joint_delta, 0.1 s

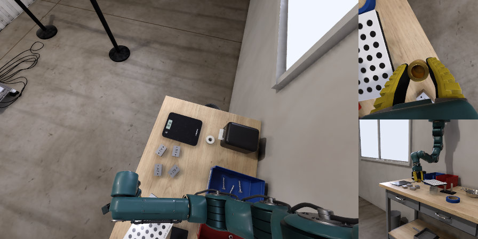R joints -13 -9 31 83 17 -96 122, 388 102 129, 9 33 -94, 97 -26 0, 35. Torso joints 527. Base. Camera 216 -54 818, 10 -35 -93, -96 -29 0

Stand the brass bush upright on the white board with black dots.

R440468528544492476566494
